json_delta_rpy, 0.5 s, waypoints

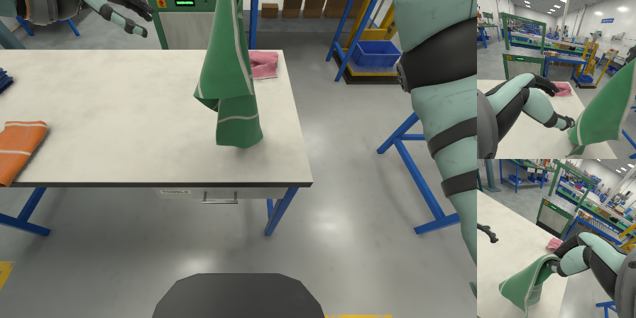R 555 -3 1242, 0 34 -94, 100 0 0, 1, tips 15 34 103, 17 48 105, 3 47 105. L 537 158 1163, 10 -83 -55, -99 -12 -1, 58, tips 12 -4 104, 17 -74 106, 3 -74 105. Base. Head 0 46. Camera 166 2 1306, 56 0 -83, 0 -100 0

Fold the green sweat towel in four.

{"right": {"position": {"x": 0.1, "y": -0.6, "z": 0.1}, "grip": 0.00, "thumb": {"thumb_x": -0.7, "thumb_y": 13.0, "thumb_z": -5.2}, "index": {"index_x": 0.0, "index_y": -10.0, "index_z": -4.0}, "middle": {"middle_x": 0.3, "middle_y": -4.7, "middle_z": -2.1}}, "left": {"position": {"x": -21.8, "y": 10.9, "z": -57.8}, "rotation": {"roll": -8.5, "pitch": -1.1, "yaw": 11.7}, "thumb": {"thumb_x": 0.1, "thumb_y": -0.1, "thumb_z": 0.0}, "index": {"index_x": 0.4, "index_y": -0.7, "index_z": -0.5}, "middle": {"middle_x": 0.1, "middle_y": 0.5, "middle_z": -0.3}}, "base": {"forward": -0.1, "left": 0.1, "turn_left": 0.0}, "head": {"pan": 0.0, "tilt": -0.1}}
